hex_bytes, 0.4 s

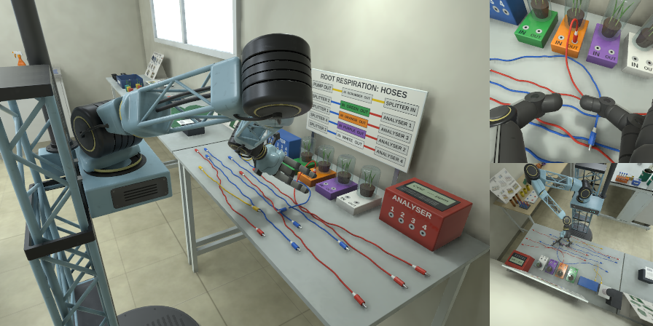R 146 543 1039, 53 70 47, 69 -5 -72, 24, tips 0 -25 158, 30 125 157, 0 22 160, -30 123 159. Base. Camera 659, 0 43 90, 100 0 0

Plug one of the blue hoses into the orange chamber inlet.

6D190681D83E49494FDAD80080080080080080080080080080080C7F3800800800
